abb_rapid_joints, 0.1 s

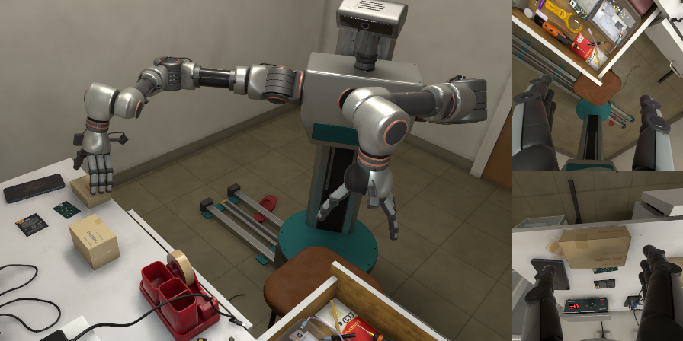R joints 133 89 -126 96 78 -82 -49, 505 -734 69, 28 -19 -94, 57 82 0, 126, tips 0 -75 145, 23 74 147, 0 74 147, -23 74 147. L joints 117 -4 -102 50 120 -97 143, 670 0 214, 0 0 -100, 0 -100 0, 126, tips 0 76 145, 23 -74 147, 0 -74 147, -23 -74 147. Torso joints 458. Base. Camera 1365 -106 804, -80 -13 -58, -20 98 5
T_ROB_R: MoveAbsJ [132.7,89.1,-125.7,95.9,78.2,-82.0,-48.5], vmax, fine, tool0;
T_ROB_R: g_MoveTo 126.1;
T_ROB_R: Set_thumb [0.0,-75.3,145.1];
T_ROB_R: Set_index [23.0,73.7,146.7];
T_ROB_R: Set_middle [0.0,73.7,146.7];
T_ROB_R: Set_ring [-23.0,73.7,146.7];
T_ROB_L: MoveAbsJ [117.4,-3.8,-102.2,50.4,119.8,-97.2,143.1], vmax, fine, tool0;
T_ROB_L: g_MoveTo 126.1;
T_ROB_L: Set_thumb [0.0,75.7,144.9];
T_ROB_L: Set_index [23.0,-74.0,146.6];
T_ROB_L: Set_middle [0.0,-74.0,146.6];
T_ROB_L: Set_ring [-23.0,-74.0,146.6];
Set_torso [457.8];
Set_base [0.0,0.0,0.0];

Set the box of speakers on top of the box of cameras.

T_ROB_R: MoveAbsJ [130.2,90.1,-126.5,96.9,77.0,-78.6,-47.6], vmax, fine, tool0;
T_ROB_R: Set_index [23.0,73.6,146.8];
T_ROB_R: Set_middle [0.0,73.6,146.8];
T_ROB_R: Set_ring [-23.0,73.6,146.8];
T_ROB_L: MoveAbsJ [117.4,-3.8,-102.2,50.5,119.8,-97.2,143.2], vmax, fine, tool0;
Set_base [0.1,0.2,0.0];
